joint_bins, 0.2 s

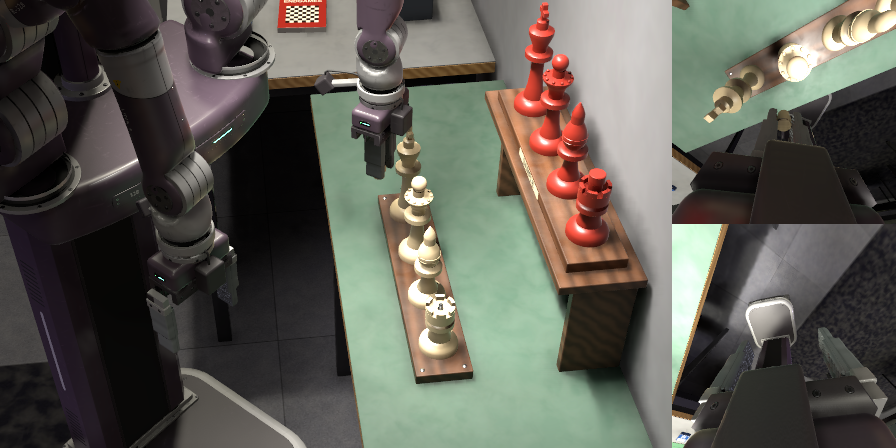R joints -8 13 28 127 0 13 9, 316 -151 201, 0 0 -100, 0 -100 0, 94. L joints 20 22 22 135 4 2 -14, 285 269 174, 0 0 -100, 17 -99 0, 21. Torso joints 806. Base. Camera 1049 -726 1163, -49 57 -66, 77 64 -2

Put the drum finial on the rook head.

128 129 128 127 128 127 128 255 106 128 128 109 124 146 224 40 129 128 128 128
